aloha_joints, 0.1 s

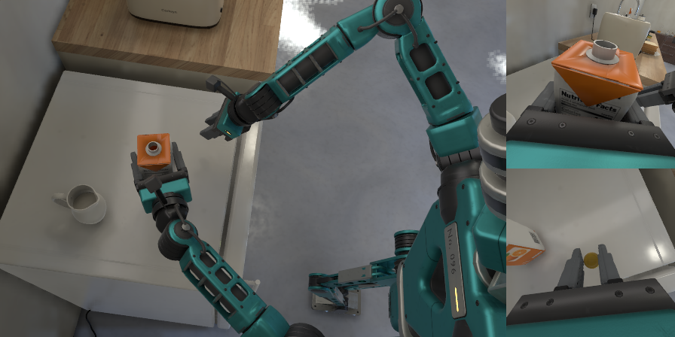R joints -50 137 27 101 -105 37 74, 571 -323 96, 56 -10 -82, -18 -98 -1, 26. L joints 69 -10 -53 37 -73 30 -63, 664 -192 171, 43 -89 -17, -90 -44 0, 75. Torso joints 175. Camera 469 201 954, -2 -45 -89, -99 -12 8
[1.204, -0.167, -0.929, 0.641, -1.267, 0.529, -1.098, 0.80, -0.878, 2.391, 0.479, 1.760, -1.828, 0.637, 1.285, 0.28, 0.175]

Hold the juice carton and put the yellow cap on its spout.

[1.198, -0.148, -0.996, 0.740, -1.313, 0.485, -0.980, 0.74, -0.722, 2.352, 0.469, 1.869, -1.738, 0.728, 1.220, 0.22, 0.176]
